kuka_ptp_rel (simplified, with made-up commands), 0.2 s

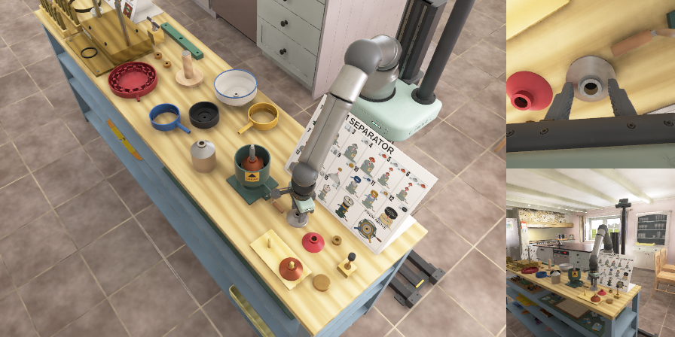R joints -22 53 -5 90 6 37 35, 582 183 839, 0 0 -100, -35 -94 0, 46. Torso joints 577. Base. Camera 1159 660 2049, -38 -47 -80, -78 62 0

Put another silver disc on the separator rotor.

GRIP(0.0)
